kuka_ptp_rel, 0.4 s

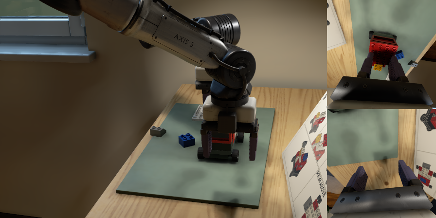R joints 74 29 -113 74 83 -56 -53, 561 -202 112, 0 0 -100, 97 23 0, 77. L joints 26 -12 -35 76 6 -104 -41, 481 -55 133, 0 0 -100, -98 -21 0, 40. Torso joints 496. Base. Camera 842 -959 537, -45 81 -38, 88 47 -6

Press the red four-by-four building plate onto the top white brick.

L: PTP_REL {A1 -0.10, A2 0.05, A3 -0.06, A4 -0.61, A5 -0.02, A6 0.72, A7 -0.03}
L: GRIP(37.9)
